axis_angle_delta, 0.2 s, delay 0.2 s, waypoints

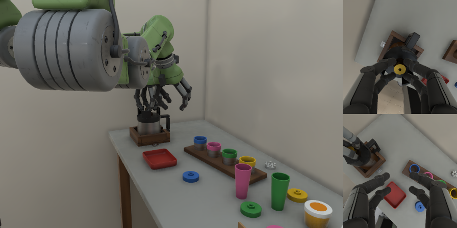R 542 20 1040, 42 7 -91, 28 -96 5, 42, tips 18 -29 147, 18 29 147, -18 29 147, -18 -29 147. L 601 202 984, 0 0 -100, 0 -100 0, 15, tips 19 15 146, 18 -16 146, -18 -17 146, -18 15 146. Base. Camera -177 -555 1258, 74 61 -27, 63 -77 0

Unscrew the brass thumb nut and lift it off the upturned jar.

right position: 0.0 0.0 0.0; rotation: -0.21 0.02 -0.98 0.5; gripper: 4.2; thumb: 0.0 0.0 0.1; index: 0.0 0.1 0.0; middle: 0.0 0.1 0.0; ring: 0.0 -0.1 0.0
left position: 0.0 0.0 0.0; rotation: 0.00 0.00 -1.00 52.6; gripper: 1.2; thumb: 0.0 0.0 0.0; index: 0.0 0.2 0.0; middle: 0.0 0.1 0.0; ring: 0.0 -0.1 0.0
base: -0.1 0.0 0.0
